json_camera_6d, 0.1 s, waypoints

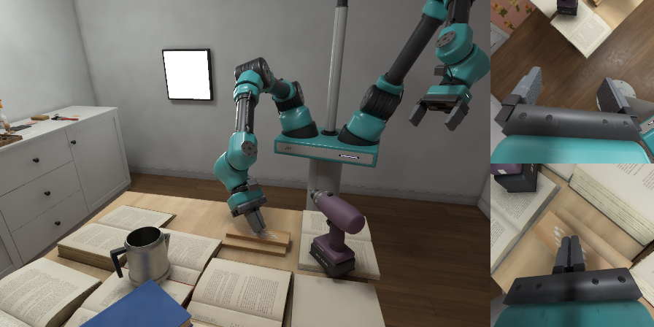R 36 174 801, 42 87 -26, -82 24 -51, 2. L 515 -116 797, -55 84 -2, -38 -23 90, 94. Camera 572, -2 -91 -40
{"right": {"position": [0.036, 0.174, 0.801], "rotation": [0.380, -0.429, -0.820, -0.825, 0.245, -0.510], "gripper": 0.002}, "left": {"position": [0.515, -0.116, 0.797], "rotation": [-0.744, -0.500, -0.443, -0.382, -0.226, 0.896], "gripper": 0.094}}

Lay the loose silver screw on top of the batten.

{"right": {"position": [0.037, 0.173, 0.801], "rotation": [0.380, -0.428, -0.820, -0.824, 0.245, -0.510], "gripper": 0.000}, "left": {"position": [0.515, -0.116, 0.797], "rotation": [-0.744, -0.500, -0.443, -0.382, -0.226, 0.896], "gripper": 0.094}}
